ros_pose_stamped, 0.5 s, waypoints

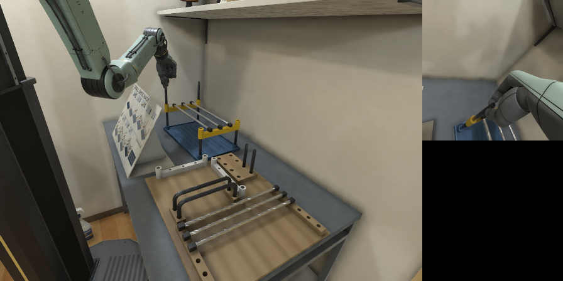R 281 553 264, 2 6 -100, 34 94 6, 0, tips 20 43 148, 22 69 150, 8 54 76, -13 52 67. Base. Camera 365 -568 524, 13 88 -46, 99 -12 5
pose: {position: {x: 0.2809, y: 0.5527, z: 0.2644}, orientation: {x: 0.174, y: 0.984, z: 0.032, w: 0.004}}
gripper: {position: 0.0000}
thumb: {thumb_x: 0.0197, thumb_y: 0.0426, thumb_z: 0.1479}
index: {index_x: 0.0217, index_y: 0.0690, index_z: 0.1496}
middle: {middle_x: 0.0084, middle_y: 0.0543, middle_z: 0.0759}
ring: {ring_x: -0.0135, ring_y: 0.0522, ring_z: 0.0672}
base: {forward: 0.0000, left: 0.0000, turn_left: 0.000}

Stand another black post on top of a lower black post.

pose: {position: {x: 0.2805, y: 0.5512, z: 0.2561}, orientation: {x: 0.174, y: 0.984, z: 0.042, w: 0.003}}
thumb: {thumb_x: 0.0215, thumb_y: 0.0549, thumb_z: 0.1441}
index: {index_x: 0.0235, index_y: 0.0580, index_z: 0.1456}
middle: {middle_x: 0.0083, middle_y: 0.0534, middle_z: 0.0763}
ring: {ring_x: -0.0135, ring_y: 0.0523, ring_z: 0.0672}
base: {forward: 0.0001, left: 0.0000, turn_left: 0.000}
